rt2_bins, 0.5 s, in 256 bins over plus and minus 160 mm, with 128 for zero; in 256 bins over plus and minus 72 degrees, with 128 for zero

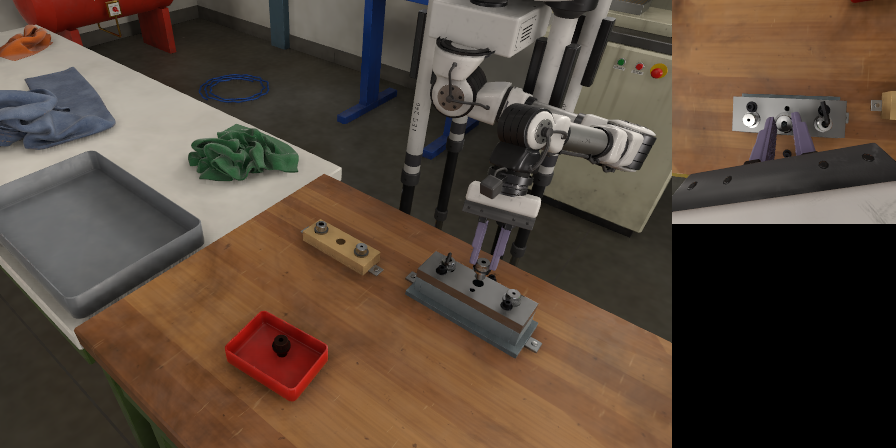R 619 273 121, 40 10 -91, 24 -97 0, 22. Base. Camera 1250 454 679, -61 -48 -63, -63 77 2

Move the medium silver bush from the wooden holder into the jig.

0 127 128 123 128 128 129 255 128 128 128
